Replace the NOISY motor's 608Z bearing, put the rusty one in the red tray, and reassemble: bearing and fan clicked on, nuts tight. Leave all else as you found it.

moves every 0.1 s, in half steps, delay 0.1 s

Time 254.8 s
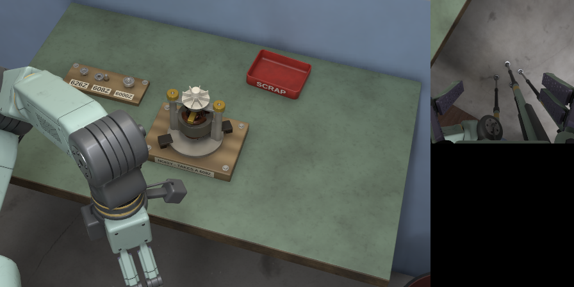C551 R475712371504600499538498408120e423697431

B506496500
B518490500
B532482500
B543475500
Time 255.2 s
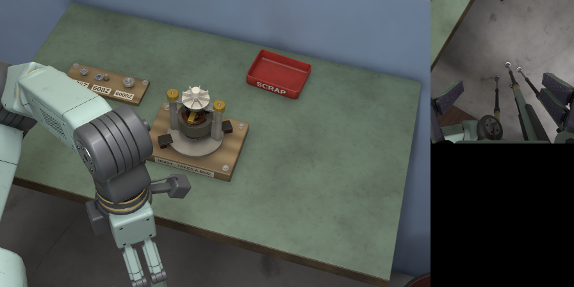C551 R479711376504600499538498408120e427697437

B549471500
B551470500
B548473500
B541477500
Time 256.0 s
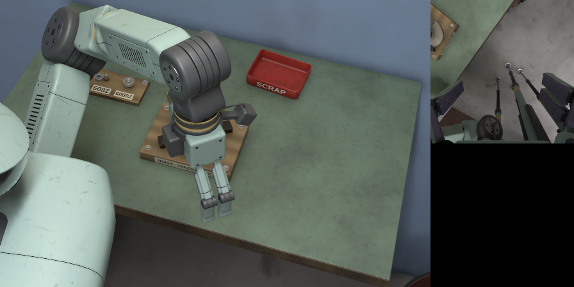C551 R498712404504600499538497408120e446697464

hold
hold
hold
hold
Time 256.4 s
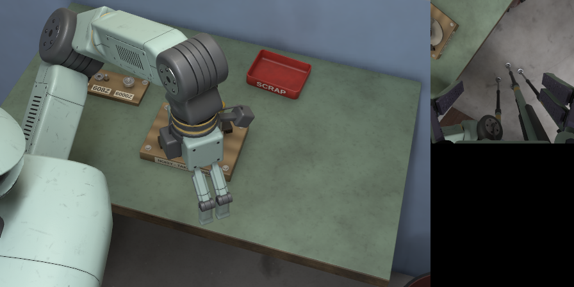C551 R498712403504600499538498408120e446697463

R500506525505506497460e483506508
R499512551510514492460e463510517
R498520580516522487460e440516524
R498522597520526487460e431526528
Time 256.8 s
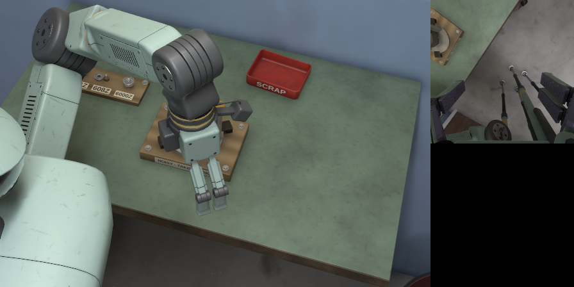C551 R498713410507600503532501405113e442698465

R500526607524528486460e427534529
R499526609524530486460e412526521
R499526611526530488460e392512510
R500526607528528488460e391504497
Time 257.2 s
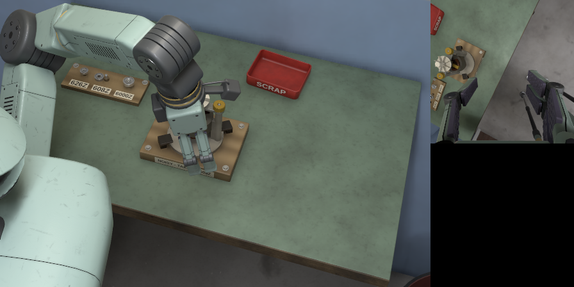C551 R497720435520596518510516402074e421704471

R500526607528528488466e407522501
R499528609527528492500e416528499
R500526612521526497500e437534503
R502522612516524504500
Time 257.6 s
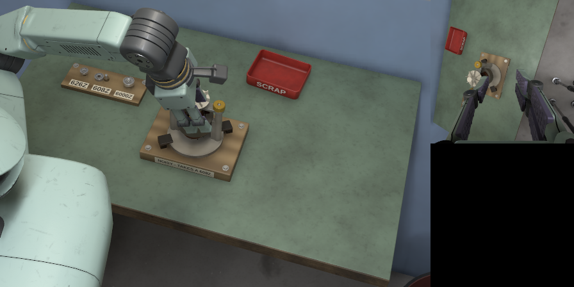C551 R497725458530591530492533406040e404709471

R504518606503518513500
R505518609490514522500e511504505
R507518603478512529500e531482500
R507520593473510534500e555478502
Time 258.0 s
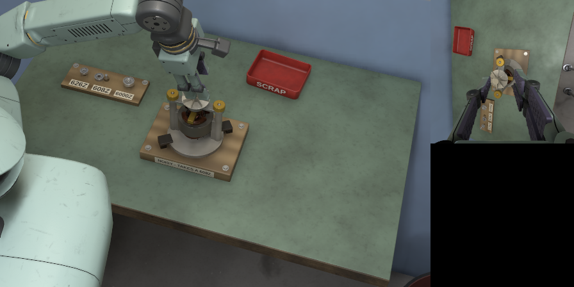C551 R497728477522595524479529407040e403713472

R507524560471506532500
R507526531473502526500
R504528509481500518500
R503524503489498510500e515496500
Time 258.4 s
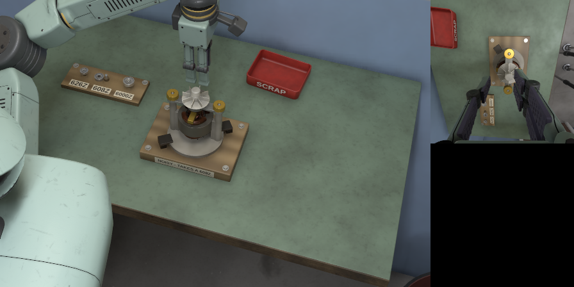C551 R498734488502600502471503404040e416711474

R502516500
hold
hold
hold
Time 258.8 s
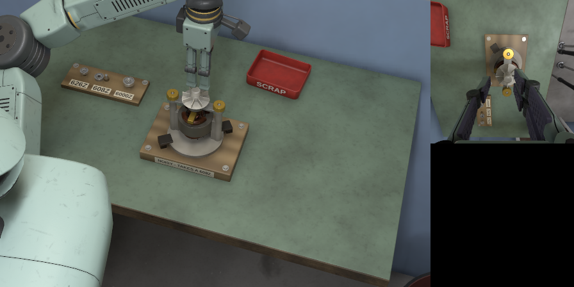C551 R499736488500600500472500404040e417710473

R490512491500502500493
R483526485
R483532487
R492530492
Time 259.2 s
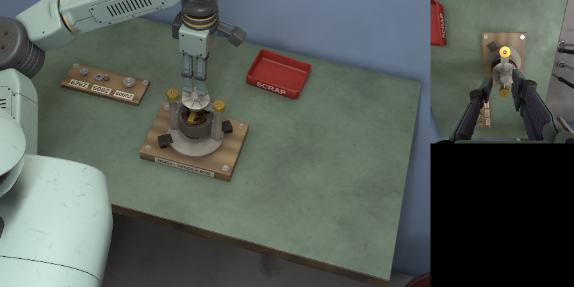C551 R496741486500600500471500404033e413712474

R497528497
R499526498
R500516500
hold
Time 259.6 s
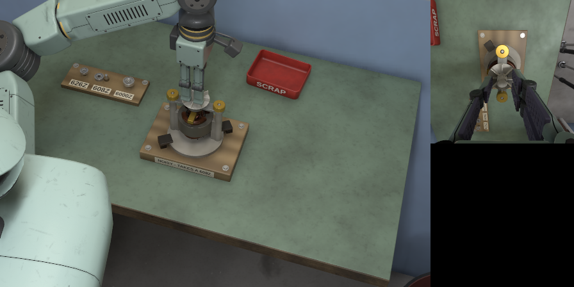C551 R496745486500600500471500404033e411715475

hold
hold
R500500500500500500467
hold
hold
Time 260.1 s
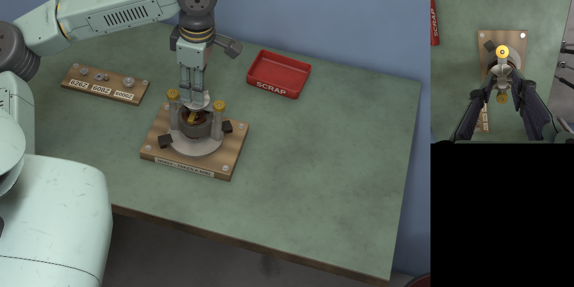C551 R496746486500600500471500404030e411715475

hold
hold
hold
hold
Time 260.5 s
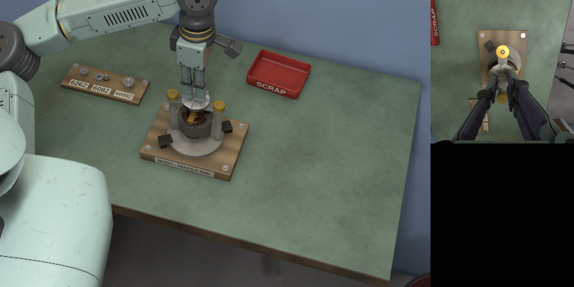C551 R496746486500600500471500404015e411715475

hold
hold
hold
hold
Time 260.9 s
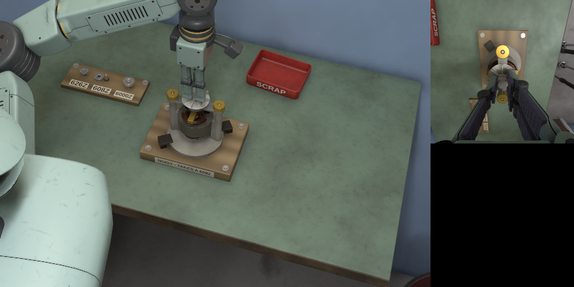C551 R496746486500600500471500404015e411715475

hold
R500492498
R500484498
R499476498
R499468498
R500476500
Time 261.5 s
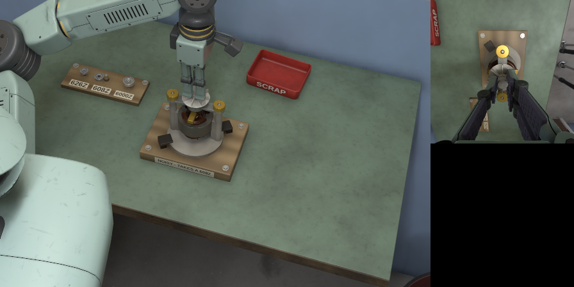C551 R496743486500600500471500404016e412713474

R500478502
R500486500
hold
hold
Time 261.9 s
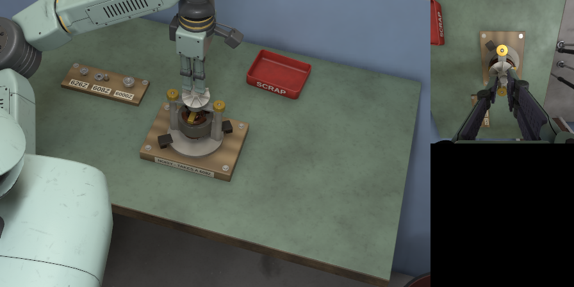C551 R496739486500600500471500404014e413711473

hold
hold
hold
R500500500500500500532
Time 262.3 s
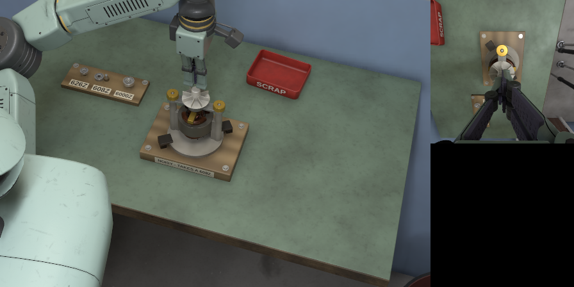C551 R496739486500600500471500404000e413711473

hold
hold
hold
hold
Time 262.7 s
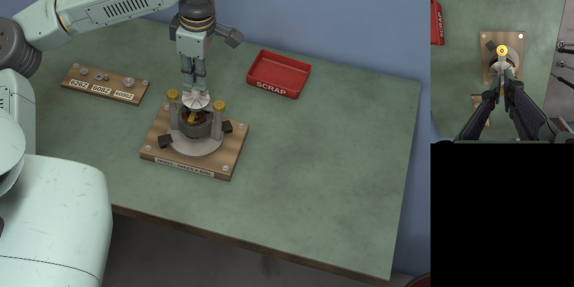C551 R496739486500600500471500404013e413711473

hold
hold
hold
hold
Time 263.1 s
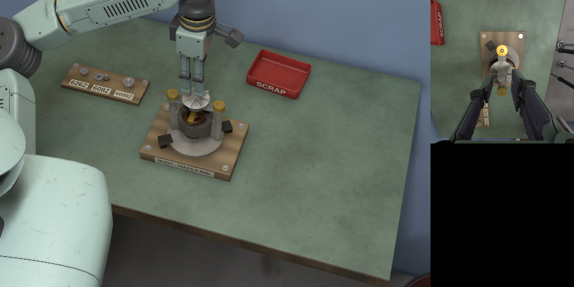C551 R496739486500600500471500404032e413711473

R500508500
R500516500
R500522500
R500522500
R500520500
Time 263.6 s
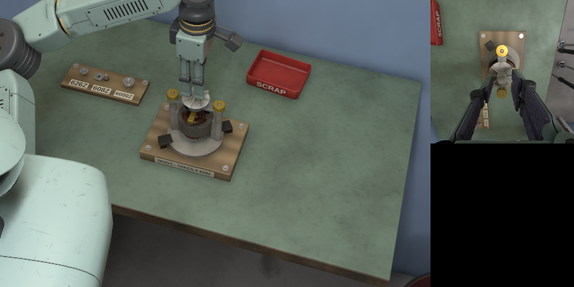C551 R496742486500600500471500404032e412713474

R500518500
R500512500
hold
hold
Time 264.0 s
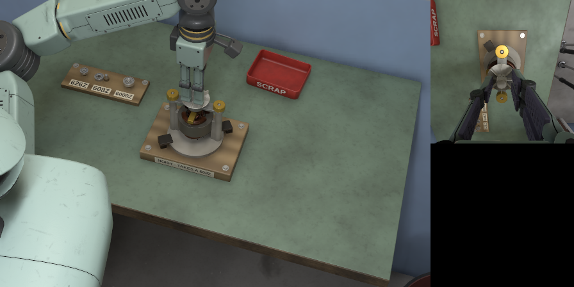C551 R496745486500600500471500404032e411714474

R500500500500500500468
hold
hold
hold
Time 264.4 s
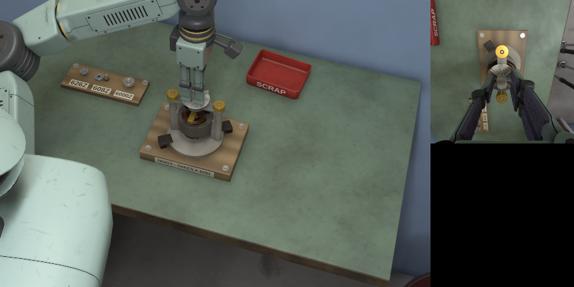C551 R496745486500600500471500404025e411714474

hold
hold
hold
hold
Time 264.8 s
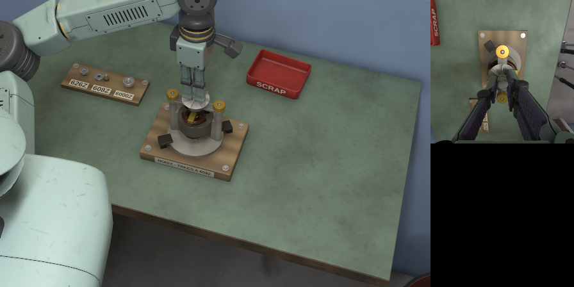C551 R496745486500600500471500404015e411714474

hold
hold
R500492500
R500484500
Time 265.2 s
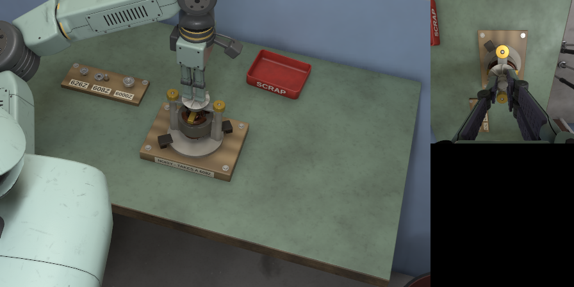C551 R496745486500600500471500404015e411714474

R500478498
R500478498
R500478500
R500480500
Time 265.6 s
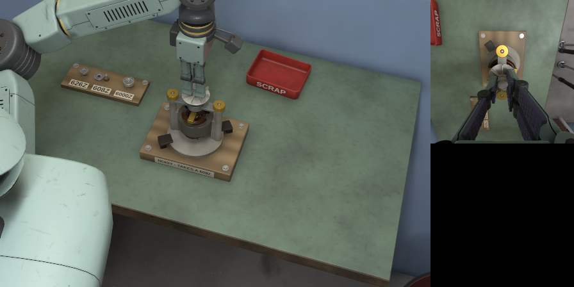C551 R496741486500600500471500404015e412712474

R500488500
hold
hold
hold
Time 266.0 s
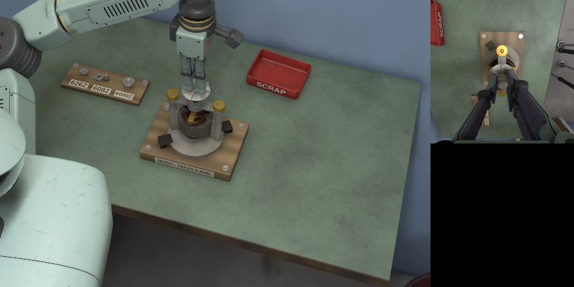C551 R496739486500600500471500404015e413711473

R500482502
R498468508
R492472531
R486488556
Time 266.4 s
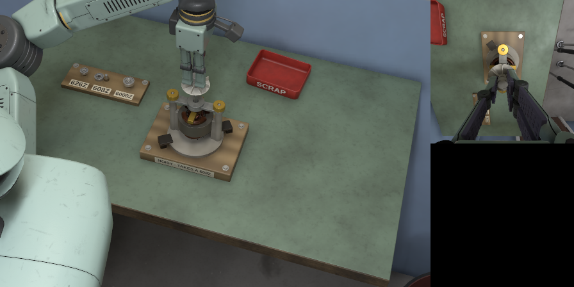C551 R495734488500600500471500404015e414709473

R481514576
R479536581500500500500e492502500
R481558576e485508502
R483572568
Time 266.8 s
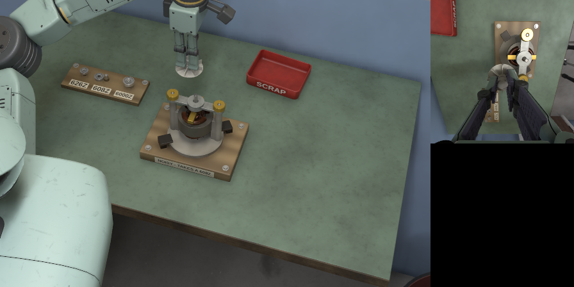C551 R491741504500600499471499404015e412711473

R487586559
R486594554
R488592548
R488592547
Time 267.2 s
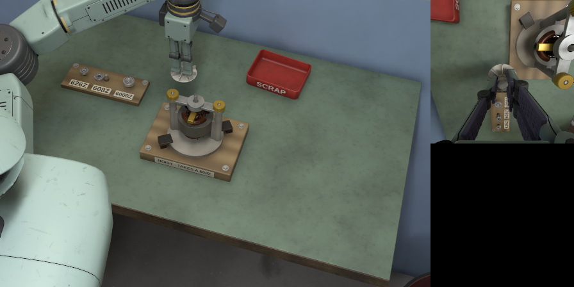C551 R488759515500600499471499404015e410720476

R490590539
R494580525
R497566512
R499552504
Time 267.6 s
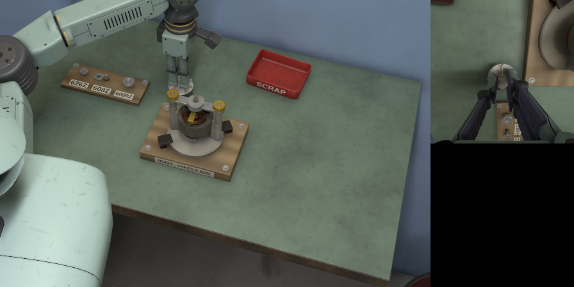C551 R487776521500600500471500404015e409728478

R500538500
R500526500
R500512500
R500504500
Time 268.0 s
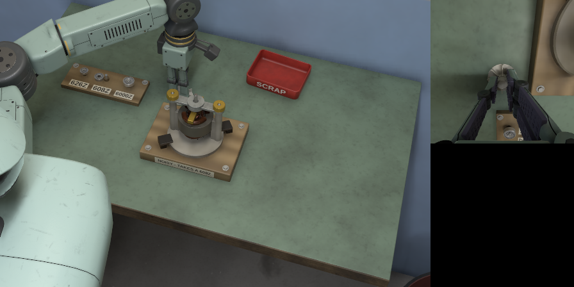C551 R487782521500600500471500404015e408731478

hold
hold
R500500500500500500521
hold
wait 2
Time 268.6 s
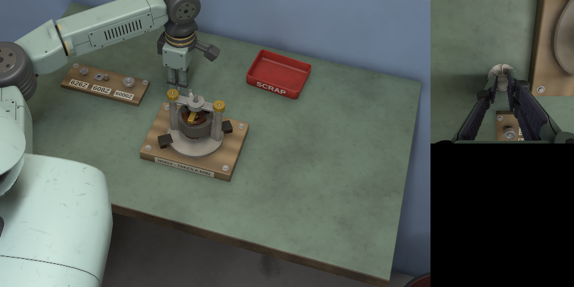C551 R487782521500600500471500404020e408731478

hold
hold
hold
hold
R500480500502500499497
